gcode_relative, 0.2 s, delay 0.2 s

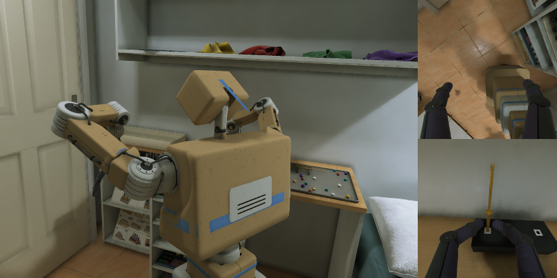R 528 -633 70, 44 -76 -47, -86 -50 0, 16, tips 0 -16 146, 0 17 146. L 409 217 32, 0 0 -100, 0 -100 0, 126, tips 0 75 146, 0 -74 147. Base. Camera -607 621 521, 73 -64 -25, -65 -76 5

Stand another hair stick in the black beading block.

T1 G91 G1 X-4.6 Y7.4 Z7.6 A0.0 B0.0 C0.0 S19.9
T1 M100 (thumb) 0.0 1.0 0.1
